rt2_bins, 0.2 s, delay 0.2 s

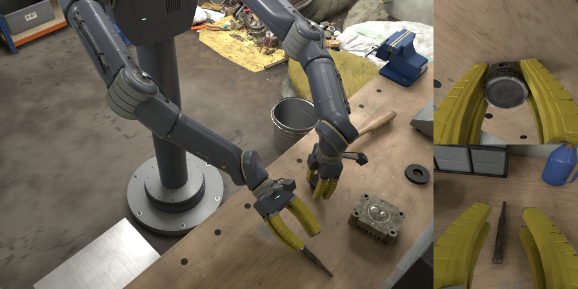R 909 -9 946, 92 18 -35, 20 -98 0, 41. L 780 145 901, 0 0 -100, 91 -40 0, 39. Camera 1182 -435 1824, -57 34 -75, 51 86 0

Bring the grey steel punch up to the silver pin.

0 128 128 128 128 128 128 162 128 128 126 128 128 128 187
